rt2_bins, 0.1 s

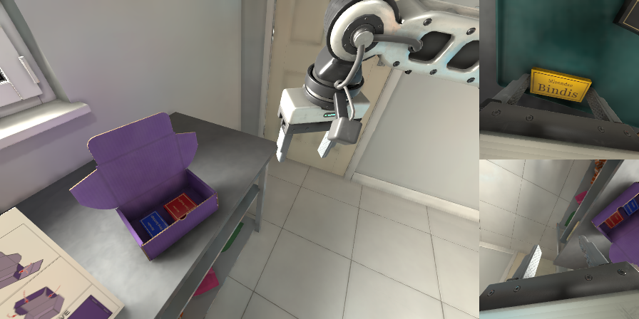R 403 -175 327, 21 0 -98, 0 100 0, 70. L 385 648 19, 7 13 -99, -89 46 0, 104. Base. Head -9 40. Camera 124 -13 561, 76 -12 -64, -16 -99 0

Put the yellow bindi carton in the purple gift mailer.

0 128 128 128 128 128 128 92 128 128 128 128 128 128 24 128 128 128 128 128
